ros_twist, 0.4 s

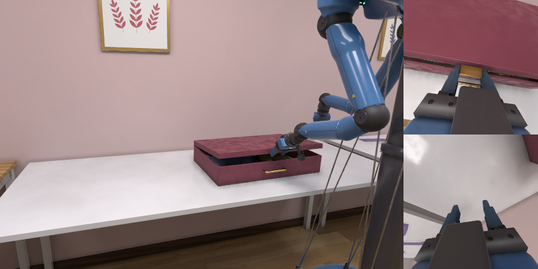R 607 -303 166, 23 -13 -96, 59 80 3, 55. L 342 213 151, 74 -2 -67, -2 -100 0, 50. Base. Camera -720 1031 566, 90 -35 -25, -36 -93 2

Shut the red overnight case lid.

right_twist: {linear: {x: 0.000, y: 0.000, z: 0.000}, angular: {x: 0.00, y: 0.00, z: 0.00}}
right_gripper: {position: 0.055}
left_twist: {linear: {x: -0.001, y: 0.003, z: -0.013}, angular: {x: 0.00, y: -0.03, z: 0.01}}
left_gripper: {position: 0.044}
cmd_vel: {linear: {x: 0.000, y: 0.000}, angular: {z: 0.000}}
